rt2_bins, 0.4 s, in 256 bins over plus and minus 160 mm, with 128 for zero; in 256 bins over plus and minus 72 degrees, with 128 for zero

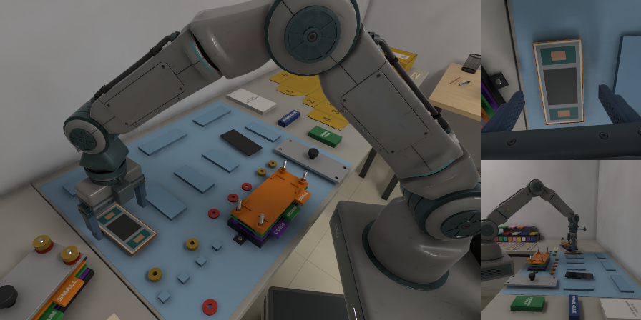R 649 -10 50, 0 0 -100, -51 -86 0, 98. Base. Camera 412 360 543, 0 -77 -63, -99 -7 9

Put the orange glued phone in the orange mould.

0 128 128 117 128 128 128 69 128 128 128
